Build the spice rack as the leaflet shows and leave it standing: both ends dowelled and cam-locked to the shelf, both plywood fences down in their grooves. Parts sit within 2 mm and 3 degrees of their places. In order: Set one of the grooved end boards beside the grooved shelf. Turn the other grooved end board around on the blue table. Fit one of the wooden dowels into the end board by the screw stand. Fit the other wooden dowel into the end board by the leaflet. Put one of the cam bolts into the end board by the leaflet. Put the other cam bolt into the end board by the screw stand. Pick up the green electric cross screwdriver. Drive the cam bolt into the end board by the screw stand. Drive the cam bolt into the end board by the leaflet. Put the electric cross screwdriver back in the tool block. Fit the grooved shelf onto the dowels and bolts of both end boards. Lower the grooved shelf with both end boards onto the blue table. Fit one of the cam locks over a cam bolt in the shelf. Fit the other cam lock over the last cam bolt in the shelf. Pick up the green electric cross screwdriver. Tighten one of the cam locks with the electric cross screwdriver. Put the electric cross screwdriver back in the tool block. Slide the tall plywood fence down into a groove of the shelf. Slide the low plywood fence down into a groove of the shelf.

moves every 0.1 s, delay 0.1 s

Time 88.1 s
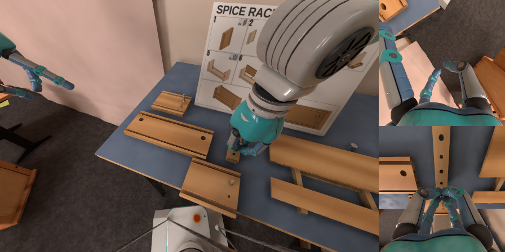C551 R530563288500600501541501409001t500492623i508500623m500506623r494500623e593477303 L413544312500600500498500400010t500512624i596500609m500489623r407500611e366463262 E495552

R487493459
R486501452
R487507455500499499500
R490509465
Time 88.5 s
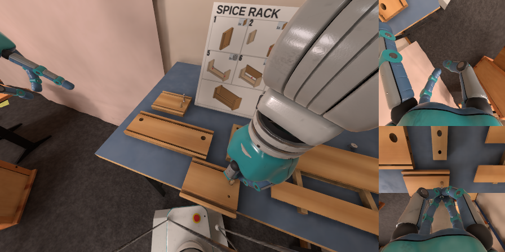C551 R525562270500600500541500409001t500492623i508500623m500506623r494500623e585482304 L413544312500600500498500400010t500512624i596500609m500489623r407500611e367463262 E495552

R494510480500500500500
R498509493
R500505499
hold
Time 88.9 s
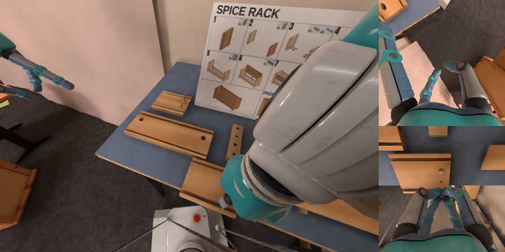C551 R522567263500600501542501409001t500492623i508500623m500506623r494500623e578490303 L413544312500600500498500400010t500512624i596500609m500489623r407500611e366463262 E495552

hold
hold
hold
R501501503
R502503505499500500500
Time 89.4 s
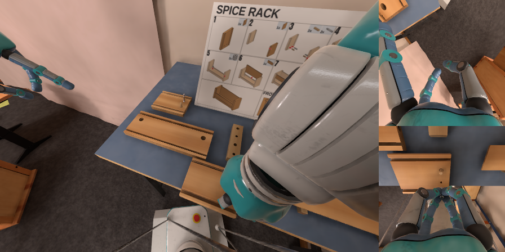C551 R522567263500600500542500409001t500492623i508500623m500506623r494500623e578490303 L413544312500600500498500400010t500512624i596500609m500489623r407500611e366463262 E495552

R502504504t500512493i483499489m501484490r517499489
R501504502i483499489r517499489
Ri483499489r517499489
Ri483499489r517499489
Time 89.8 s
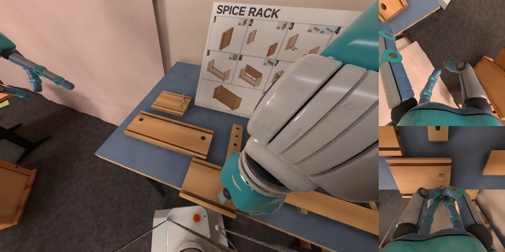C551 R523569265500600500542500409001t500492622i508500623m500506623r494500623e579490303 L413544312500600500498500400010t500512624i596500609m500489623r407500611e366463262 E495552

R500499499i483499489m501484490r517499489
Ri483498489m501484490r517498489
Ri483498489m501484490r517498489
R500500499i483498489m501484490r517498489
R500501499501500500500i483498489m501484490r517498489
R500501499i483498489m501484490r517498489
Ri483498489m501484490r517498489
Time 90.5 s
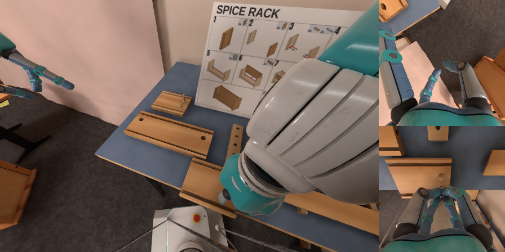C551 R523569265500600500542500409001t500492622i508500623m500506623r494500623e579491302 L413544312500600500498500400010t500512624i596500609m500489623r407500611e366463262 E495552

R500500499i483498489m501484490r517498489
R500500499i483498489m501484490r517498489
R500500500i483498489m501484490r517498489
R500501500i483498489m501484490r517498489
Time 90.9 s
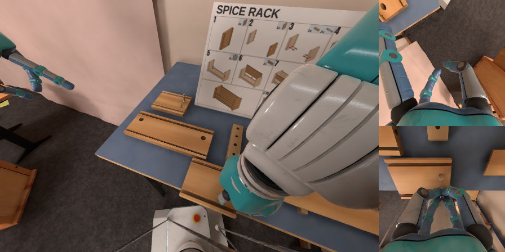C551 R523570265500600500542500409001t500492622i508500623m500506623r494500623e579491302 L413544312500600500498500400010t500512624i596500609m500489623r407500611e366463262 E495552

Ri483498489m501484490r517498489
Ri483498489m501484490r517498489
Ri483498489m501484490r517498489
Ri483498489m501484490r517498489
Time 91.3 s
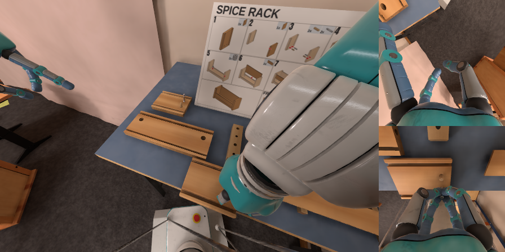C551 R523570265500600500542500409001t500492622i508500622m500506623r494500623e579491302 L413544312500600500498500400010t500512624i596500609m500489623r407500611e367463262 E495552

Ri483498489m501484490r517498489
Ri483498489m501484490r517498489
Ri483498489m501484490r517498489
Ri483498489m501484490r517498489
R499500500t500513492i483498489m501484490r517498489
Ri483498489m501484490r517498489
Ri483498489m501484490r517498489
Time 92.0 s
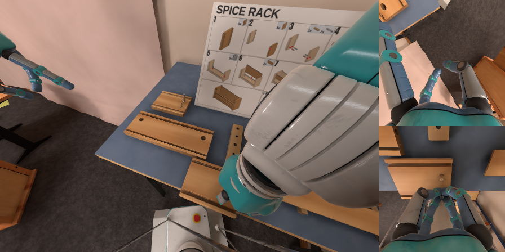C551 R522570265500600500542500409001t500492622i508500622m500506623r494500623e579491302 L413544312500600500498500400010t500512624i596500609m500489623r407500611e366463262 E495552

Ri483498489m501484490r517498489
Ri483498489m501484490r517498489
Ri483498489m501484490r517498489
Ri483498489m501484490r517498489
Ri483497489m501484490r517497489
Ri483497489m501484490r517497489
R500499499t500510494i487498492m501488493r513498492
Rt500503498i495499498m500496498r505499498
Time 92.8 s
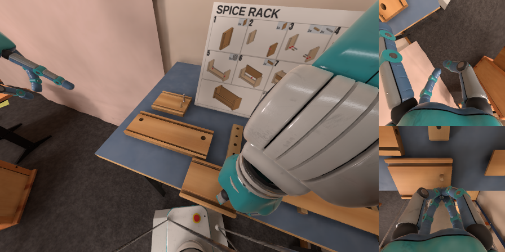C551 R522570265500600500542500409001t500492622i508500622m500506623r494500623e579491302 L413544312500600500498500400010t500512624i596500609m500489623r407500611e366463262 E495552

Rt500499500i501500500m500501500r499500500
Rt500498500i502500500m500502500r498500500
Rt500497500i503500500m500503500r497500500
Rt500497500
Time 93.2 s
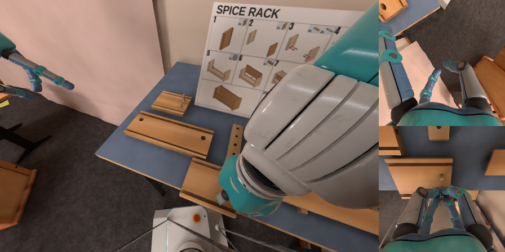C551 R522570265500600500542500409005t500490623i510500623m500508623r492500623e579491302 L413544312500600500498500400010t500512624i596500609m500489623r407500611e367463262 E495552

Ri502500500m500502500r498500500
Rt500499500m500503500r497500500
Ri502500500m500503500r497500500
hold
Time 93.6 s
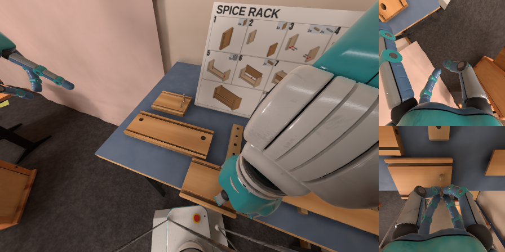C551 R522570265500600500542500409010t500488623i512500623m500511623r489500623e579491302 L413544312500600500498500400010t500512624i596500609m500489623r407500611e367463262 E495552

Rt500499500
hold
hold
hold
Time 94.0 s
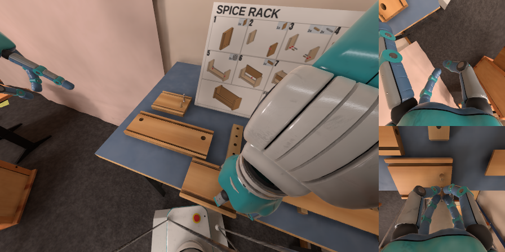C551 R522570265500600500542500409012t500487623i513500623m500513623r487500623e579491302 L413544312500600500498500400010t500512624i596500609m500489623r407500611e367463262 E495552

Rt500504500i495500500m500495500r505500500
hold
Rm500495500r505500500
Rt500504501i495500500m500494500r506500500
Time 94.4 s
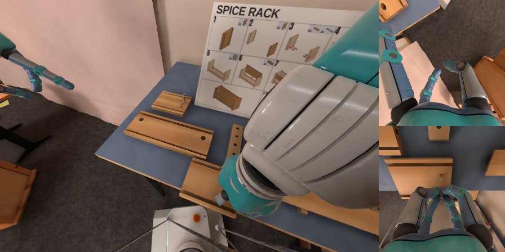C551 R522570265500600500542500409006t500490623i510500623m500510623r490500623e579491302 L413544312500600500498500400010t500512624i596500609m500489623r407500611e367463262 E495552

Rt500504501i495500500m500494500r506500500
Rt500501500i498500499m500498499r503500499
Rt500503497i493500496m500493495r507500495
Rt500507494i488500492m500488491r512500491
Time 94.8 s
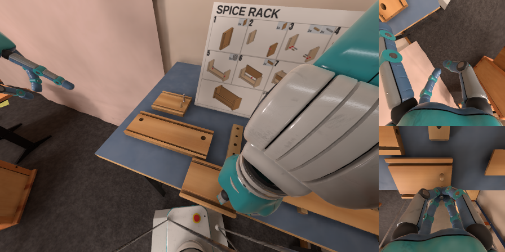C551 R522570265500600500542500409003t500491624i509500624m500508625r492500625e579491302 L413544312500600500498500400010t500512624i596500609m500489623r407500611e367463262 E495552

Rt500508495i487500492m500487492r513500492
Ri488500493m500489494r512500493
hold
hold
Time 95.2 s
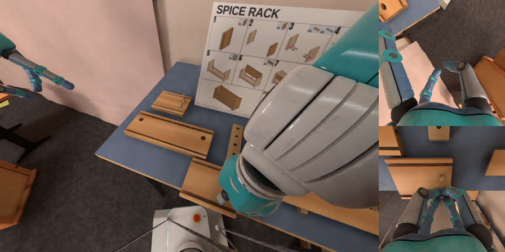C551 R522570265500600500542500409002t500492623i508500623m500507623r493500623e579491302 L413544312500600500498500400010t500512624i596500609m500489623r407500611e367463262 E495552

hold
R501500499
hold
R500501499
hold
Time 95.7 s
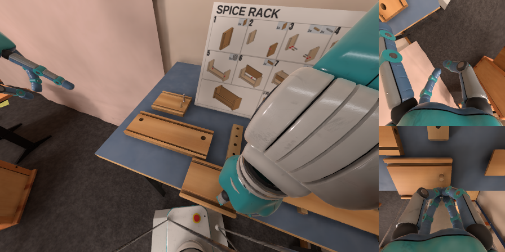C551 R523570265500600500542500409002t500492623i508500623m500507623r493500623e579492302 L413544312500600500498500400010t500512624i596500609m500489623r407500611e366463262 E495552

hold
hold
hold
R500499499t500505497i492500496m500492496r508500496
Rt500501499i498500499m500498499r502500499
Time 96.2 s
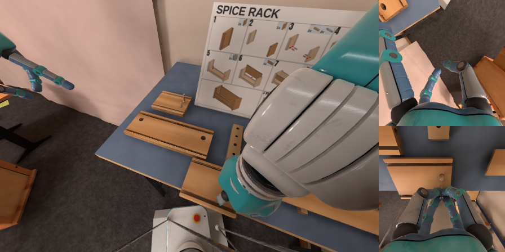C551 R522570265500600500542500409002t500492623i508500623m500507623r493500623e579492302 L413544312500600500498500400010t500512624i596500609m500489623r407500611e367463262 E495552

Rt500499500i501500500m500501500r499500500
Rt500498500i502500500m500502500r498500500
Rt500497500i503500500m500503500r497500500
Rt500495500i505500500m500505500r495500500
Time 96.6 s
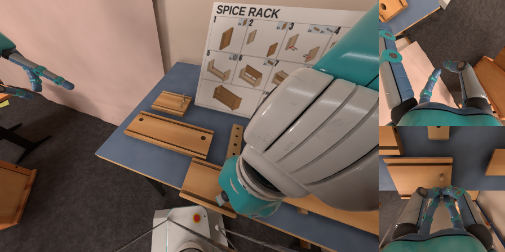C551 R522570265500600500542500409005t500490623i509500623m500509623r491500623e579492302 L413544312500600500498500400010t500512624i596500609m500489623r407500611e367463262 E495552

Ri505500500m500506500r495500500
hold
hold
hold
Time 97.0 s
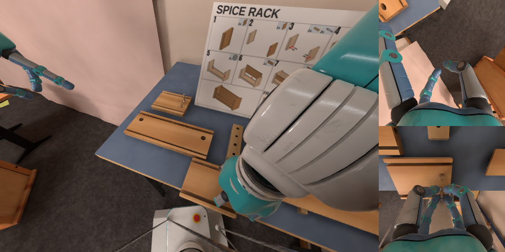C551 R522571265500600500542500409015t500485623i514500623m500514623r486500623e579492302 L413544312500600500498500400010t500512624i596500609m500489623r407500611e367463262 E495552

hold
hold
hold
Rt500495500i505500500m500505500r495500500
hold
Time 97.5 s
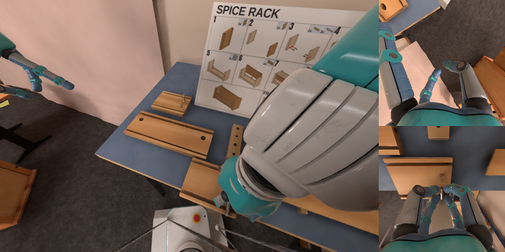C551 R522571265500600500542500409016t500485623i515500623m500515623r486500623e579492302 L413544312500600500498500400010t500512624i596500609m500489623r407500611e367463262 E495552

Rr495500500
hold
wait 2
R500499499
R500499497
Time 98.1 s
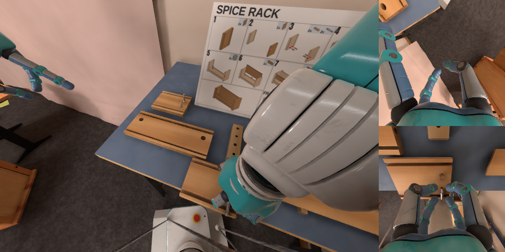C551 R522571265500600500542500409026t500480623i520500623m500520623r480500623e579492302 L413544312500600500498500400010t500512624i596500609m500489623r407500611e367463262 E495552

R499500494
R498500493
R498500494
R499501496
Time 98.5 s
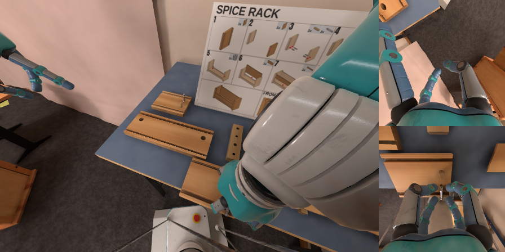C551 R522571263500600500542500409026t500480623i520500623m500520623r480500623e577493302 L413544312500600500498500400010t500512624i596500609m500489623r407500611e367463262 E495552

R499503497
R499503498
R500503498
R500502498
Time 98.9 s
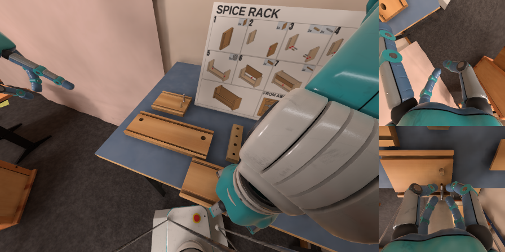C551 R521572262500600500542500409026t500480623i520500623m500520623r480500623e577494301 L413544312500600500498500400010t500512624i596500609m500489623r407500611e367463262 E495552

hold
hold
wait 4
R500495500
R500489500
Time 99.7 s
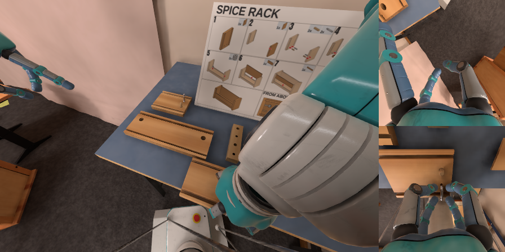C551 R521573261500600500542500409026t500480623i520500623m500520623r480500623e576495301 L413544312500600500498500400010t500512624i596500609m500489623r407500611e367463262 E495552

R500479500
R501470501
R506465506
R513467512
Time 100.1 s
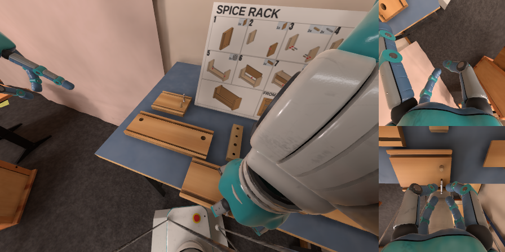C551 R521565262500600500542500409026t500480623i520500623m500520623r480500623e577490303 L413544312500600500498500400010t500512624i596500609m500489623r407500611e367463262 E495552

R523480523
R532492533
R536498538
R535499537
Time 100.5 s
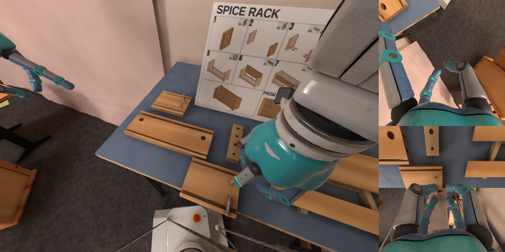C551 R531556272500600500542500409026t500480623i520500623m500520623r480500623e590477304 L413544312500600500498500400010t500512624i596500609m500489623r407500611e367463262 E495552

R529499529
R521499521
R511499511
hold
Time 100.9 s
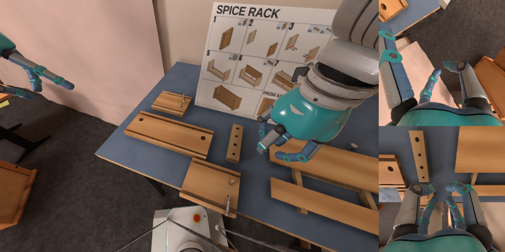C551 R544556285500600500542500409026t500480623i520500623m500520623r480500623e606468300 L413544312500600500498500400010t500512624i596500609m500489623r407500611e366463262 E495552

hold
hold
hold
B500500499
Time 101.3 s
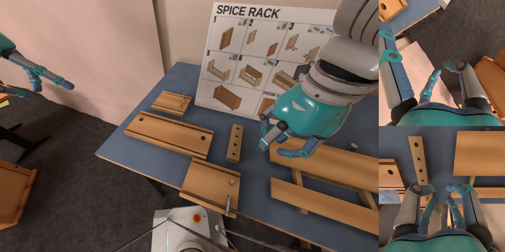C551 R545556286500600500542500409026t500480623i520500623m500520623r480500623e607467299 L413544312500600500498500400010t500512624i596500609m500489623r407500611e366463262 E495552

B496500491
B489500476
L501498498 B483500459
L502497497 B478499446
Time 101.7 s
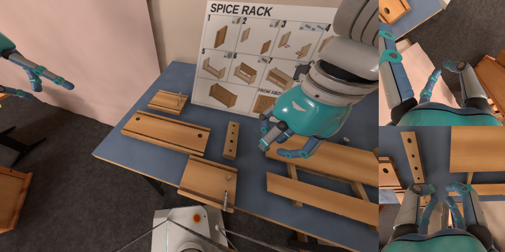C552 R545556285500600500542500409026t500480623i520500623m500520623r480500623e606467301 L413544311500600500498500400010t500512624i596500609m500489623r407500611e366463261 E495552

R501499499 B474498435
L500499501 B472497426
L501499501 B473496421
R500498499 B477495422
